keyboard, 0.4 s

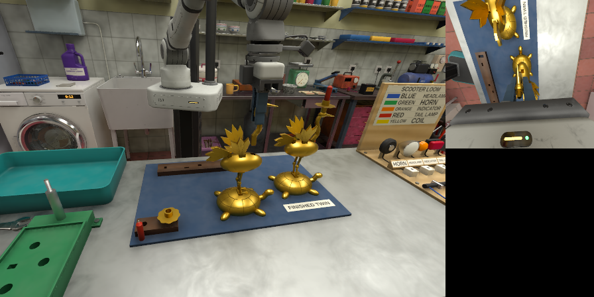R 88 150 460, 4 100 1, 19 0 -98, 13. Camera 408, 2 45 89, 100 -5 0

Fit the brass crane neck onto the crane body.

> f4 s6 x13
